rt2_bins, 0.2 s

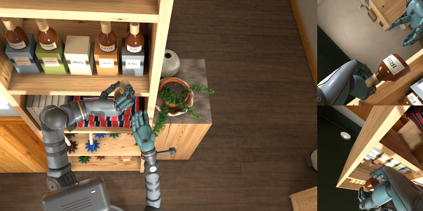R 419 69 1483, 0 0 100, 42 91 0, 82, tips 15 0 126, 21 95 127, 4 99 125, -12 100 122, -27 98 105. L 387 163 1674, 97 25 -2, -25 97 6, 26, tips 14 -27 124, 20 -68 125, 4 -68 125, -12 -64 122, -28 -65 109. Camera 92 -175 2478, 37 24 -90, 69 -72 9

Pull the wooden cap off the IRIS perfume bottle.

0 128 128 128 128 128 128 21 128 128 128 128 128 128 128 128 128 128 128 128 128 128 128 139 92 120 129 130 103 225 128 128 128 128 128 128 128 128 128 128 128 128 128 128 128
